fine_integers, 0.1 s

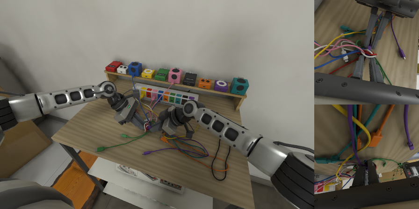R 448 206 31, -10 69 -72, -99 -15 0, 8. L 438 258 36, 13 -59 -79, -98 -21 0, 15. Base. Head 25 42. Camera 116 35 504, 67 31 -67, 42 -91 0
44754,20611,3085,-19120,16526,7798,783,43823,25791,3583,20576,-16616,6979,1493,0,0,0,4350,7344

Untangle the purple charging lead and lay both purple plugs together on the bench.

44913,20048,3108,-19309,16697,7575,11,43784,25887,3579,20577,-16600,6955,1493,0,-1,3,4344,7342
